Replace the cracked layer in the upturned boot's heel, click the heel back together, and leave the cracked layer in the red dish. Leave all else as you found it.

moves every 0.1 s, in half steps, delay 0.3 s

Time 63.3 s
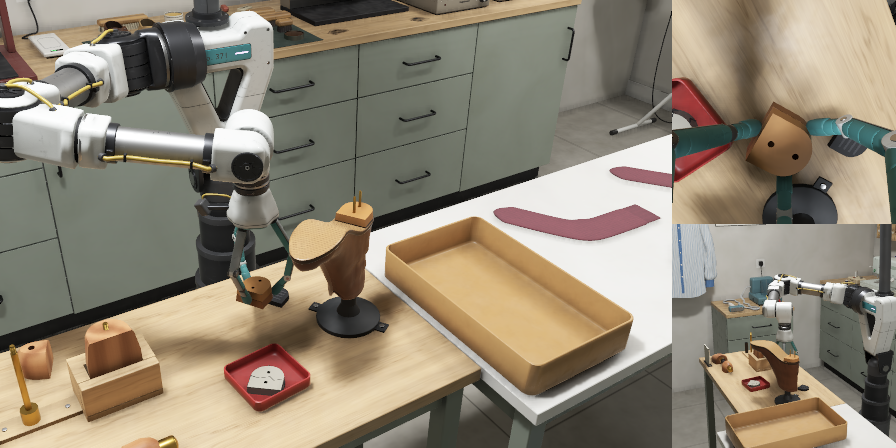C531 R471685516500600500543500590047t500470699i525515699m474515699e384606500

R560360544
R572364543
R585372541
R596380537e595434525
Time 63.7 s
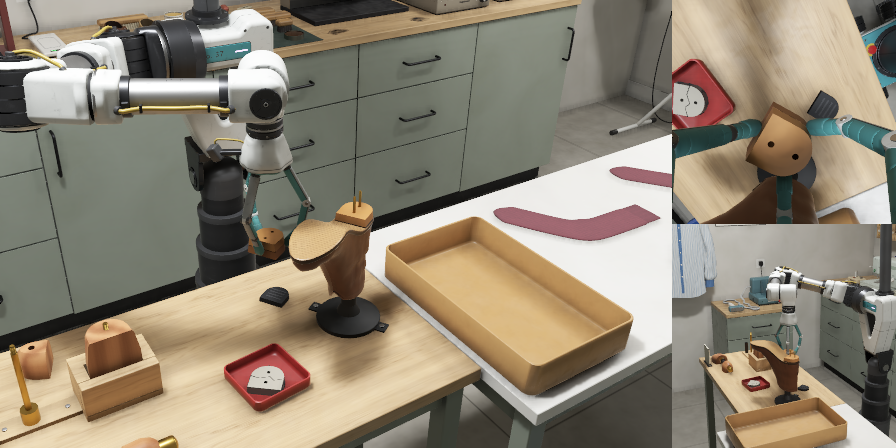C531 R477667521500600500543500590047t500470699i525515699m474515699e392595501

R610396533
R623412531
R626440525
R620472522
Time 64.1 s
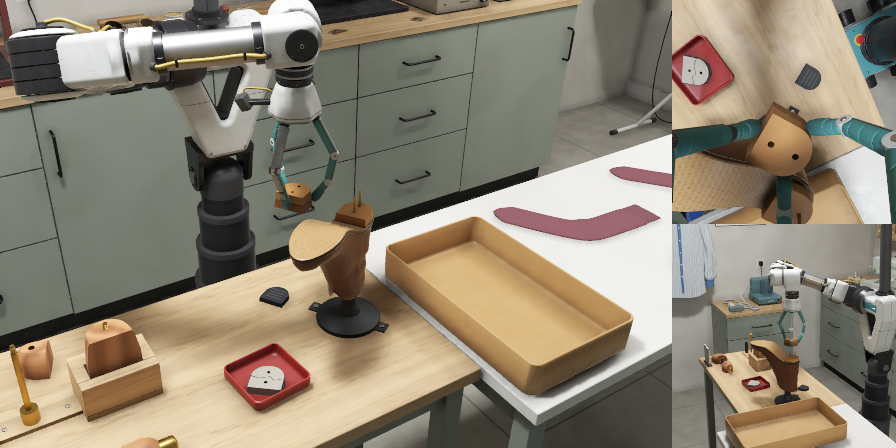C531 R493647526500600500543500590047t500470699i525515699m474515699e406585504

R595504517
R563530512
R534538505m522488493
R514528504
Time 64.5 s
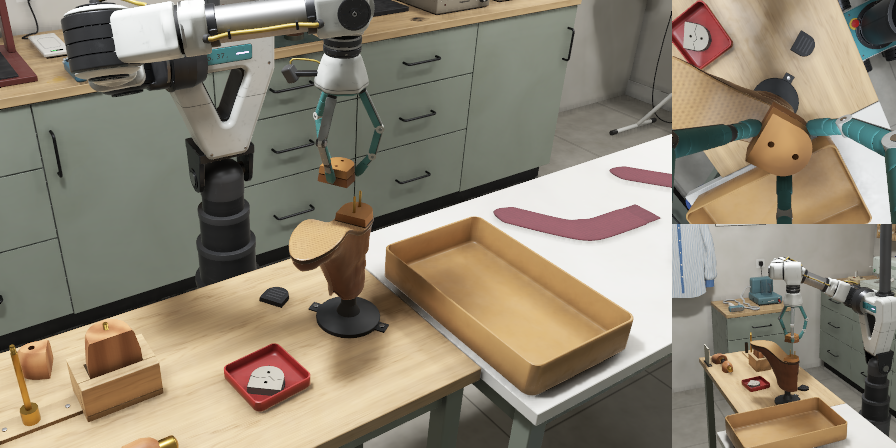C531 R509642529499600500543500590047t500471699i525515699m474515699e424581509

hold
hold
hold
hold
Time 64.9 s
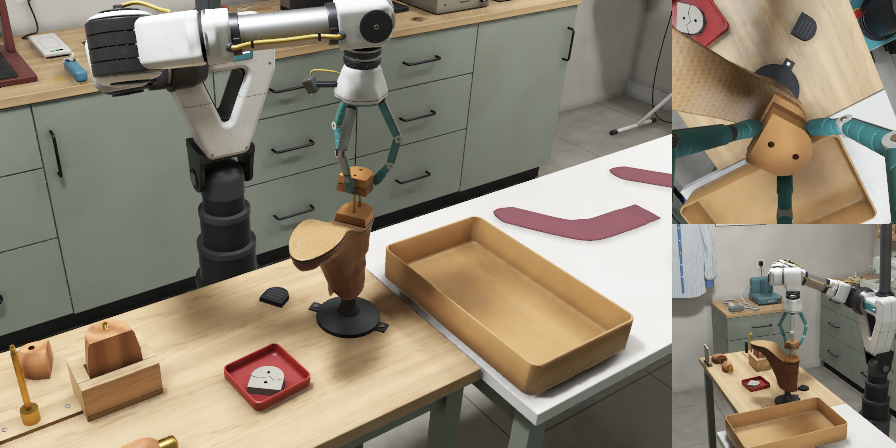C531 R513647529500600500543500590047t500471699i526515699m474516699e427583509

R502500502
R502504502498502500500
R502506502
R502510502
R500512502
R500512502
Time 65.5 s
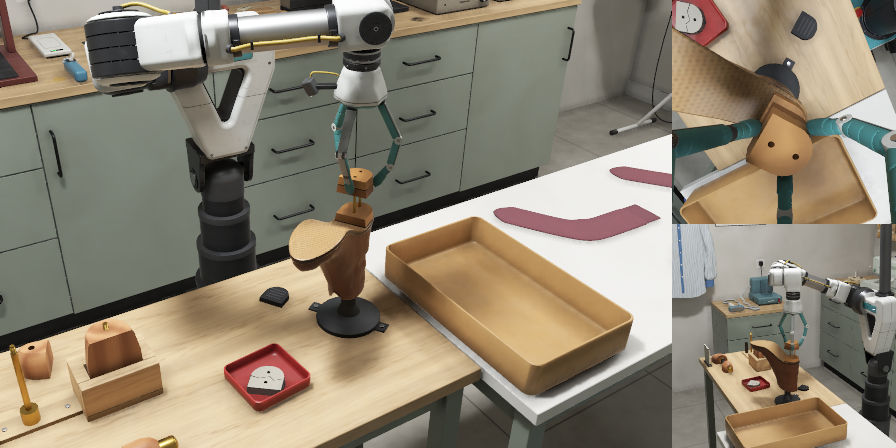C531 R513647529500600500543500590047t500471699i526515699m474516699e427584509

R500512502
R501508504
hold
Ri479489493
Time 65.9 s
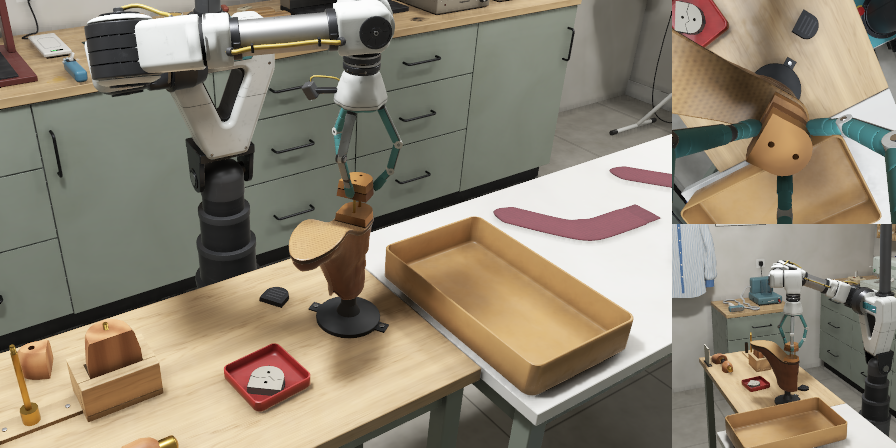C531 R513649529500600499544501590047t500471699i526515699m474516699e427584508

hold
hold
R499508504
R500518502
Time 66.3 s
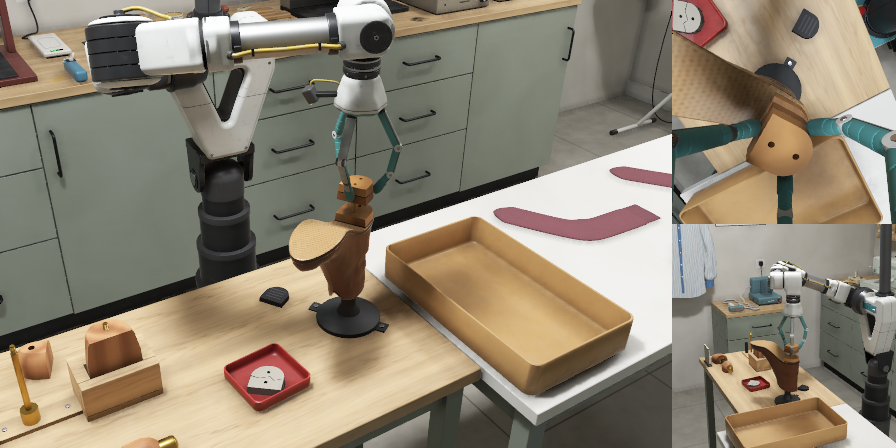C531 R513650529500600499544501590047t500471699i526515699m474516699e427585508

R500528502
R502532502
R502530502
R501526504
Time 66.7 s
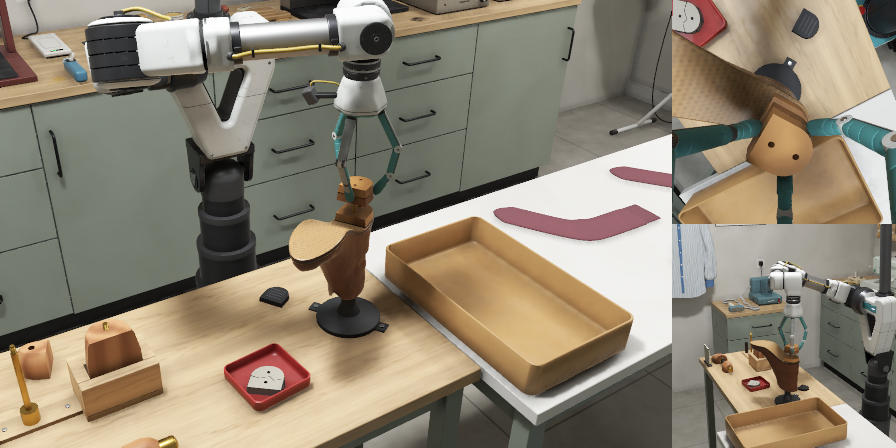C531 R513652529500600499543501590047t500471699i525516699m474516699e427586508

hold
hold
hold
hold
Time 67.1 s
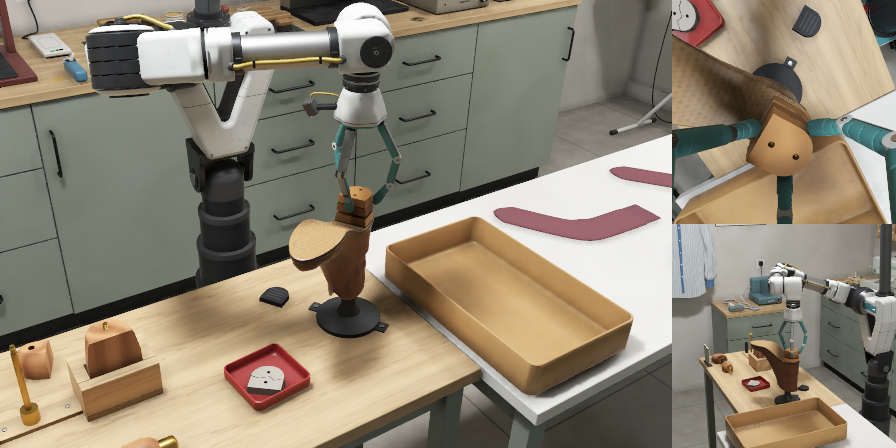C531 R513657529500600499544501590047t500471699i525516699m474516699e427588507

R500500502
Rt500511498i484492496m517491496
Rt500504499i495497499m506497499
R502498502t500499500i501500500m499500500
R502496502t500499500i501500500m499500500
Rt500498500i501501500m499501500
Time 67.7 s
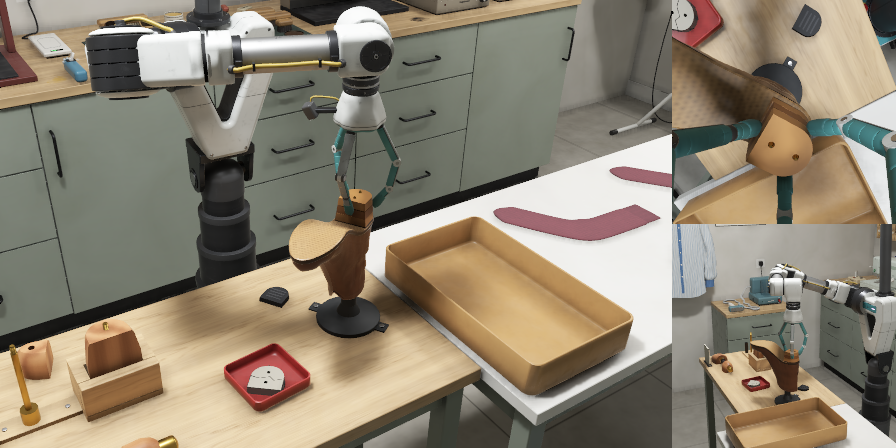C531 R513657529500600499544500590048t500470699i526516699m473516699e427588507

R501494504t500498500i502501500m498501500
R499492504t500494500i505503500m495502500
R499484504i505502500
R499472504t500496501
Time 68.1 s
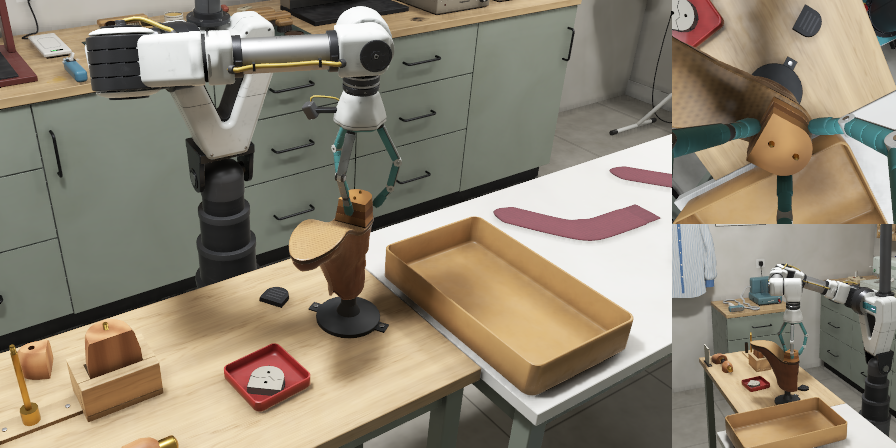C531 R513657529500600499544501590053t500467699i528517699m471517700e427588507

R499454504
R497438506
R480432511
R460436520
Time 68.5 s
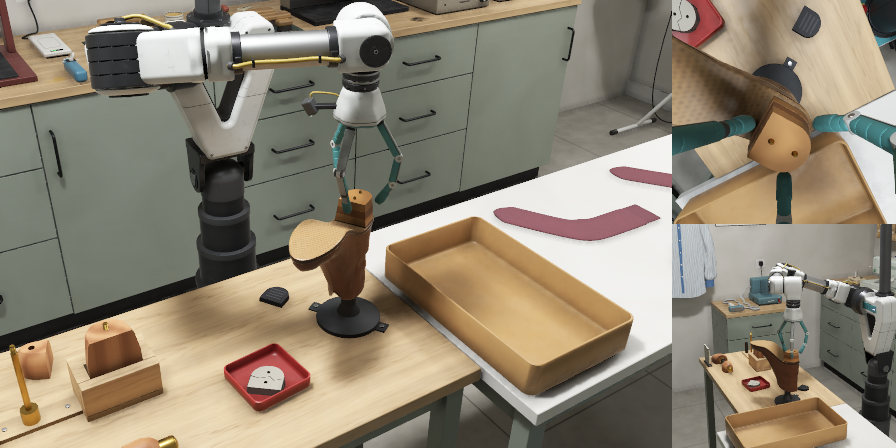C531 R513654529500600499544501590062t500462699i532519699m468519699e427587508

R434456534
R414482544
R403514550502500500500
R401542552
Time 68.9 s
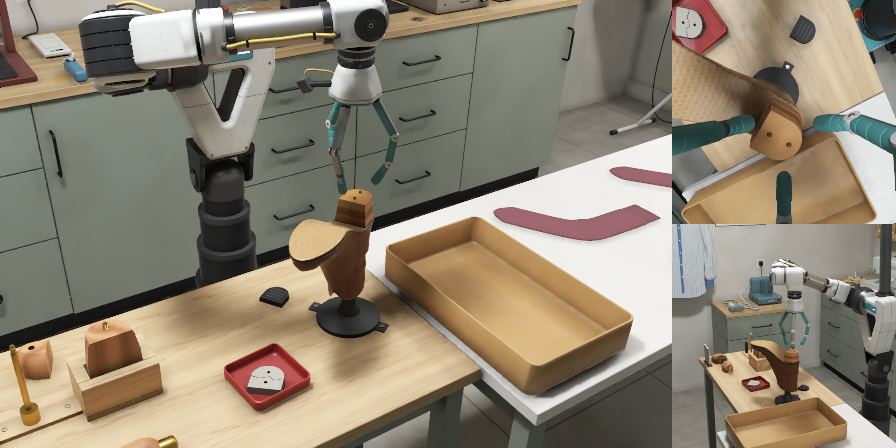C531 R509645531500600499544501590062t500462700i532519699m467519699e423582508

R406570546
R411590539
R421608526
R431620516
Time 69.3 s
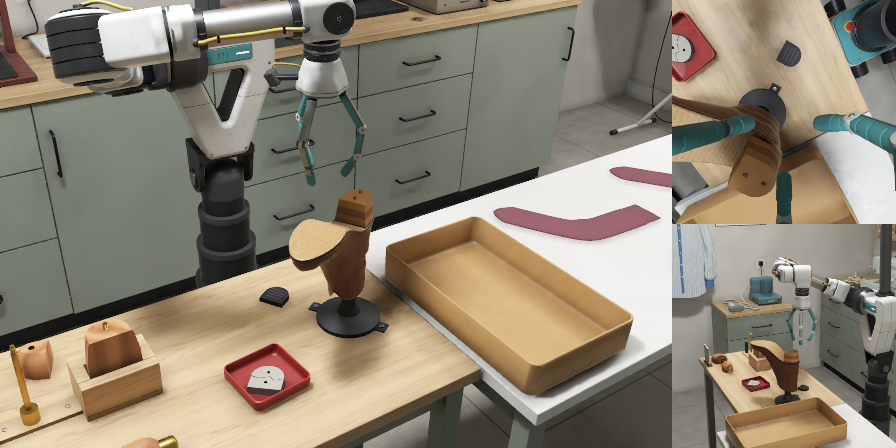C531 R494649538501600500544500590062t500462700i532519699m467519699e412584505

R441628505
R450634496e456564481
R459638492
R467640489
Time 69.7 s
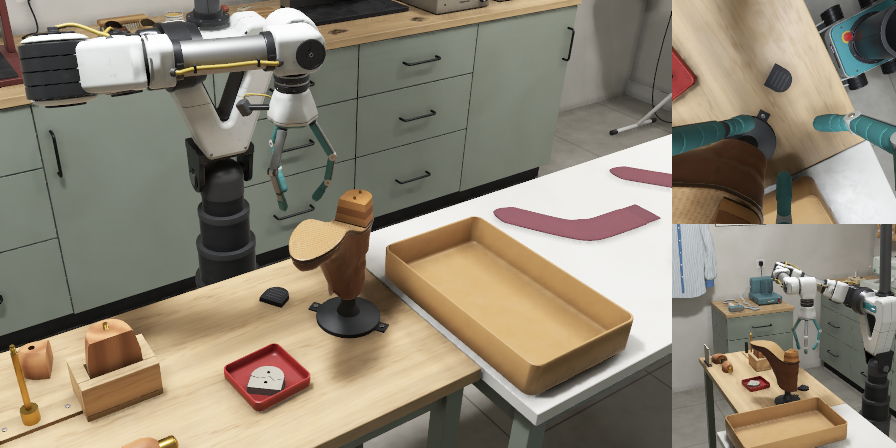C531 R482669541500600500544500590062t500462700i532519699m467519699e404592501

R475640490
R483636491
R491616495500498500500
R496592497
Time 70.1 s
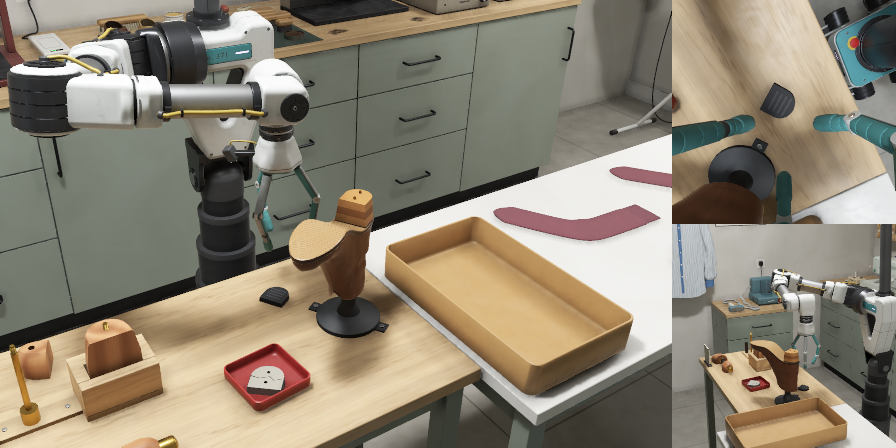C531 R477690539500600500544500590062t500462700i532519699m467519699e399602499

R498558500
hold
hold
hold
